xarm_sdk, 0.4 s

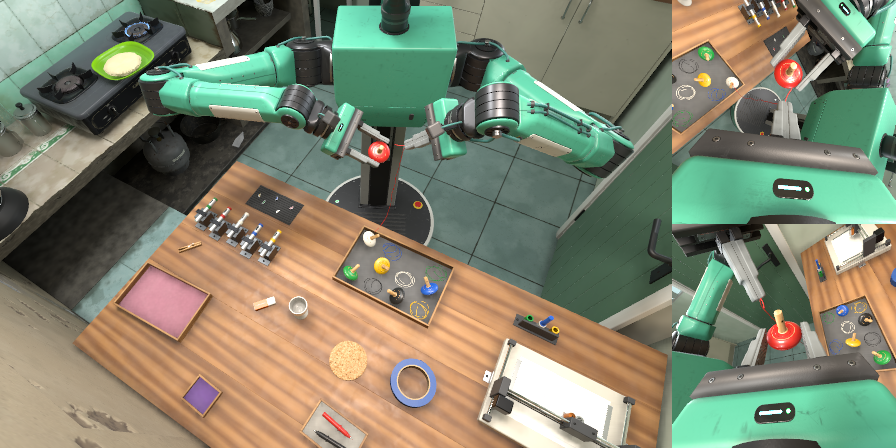R 444 -29 383, 13 86 -49, 85 -35 -39, 48. L 449 42 417, -29 -60 -74, -83 -22 51, 0. Base. Camera 1038 -45 1035, -52 -8 -85, -9 100 -5
right.set_servo_cartesian([443.7, -29.3, 382.6, -141.1, -51.2, 35.6])
right.set_gripper_position(374)
left.set_servo_cartesian([449.2, 41.7, 416.7, 145.6, -25.8, -58.4])
left.set_gripper_position(0)
base.move(0.0, 0.0, 0.0)

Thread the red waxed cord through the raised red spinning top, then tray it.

right.set_servo_cartesian([443.7, -29.3, 382.6, -141.0, -51.3, 35.6])
right.set_gripper_position(299)
left.set_servo_cartesian([449.3, 41.6, 416.7, 145.6, -25.9, -58.4])
left.set_gripper_position(6)
base.move(0.1, -0.1, 0.0)
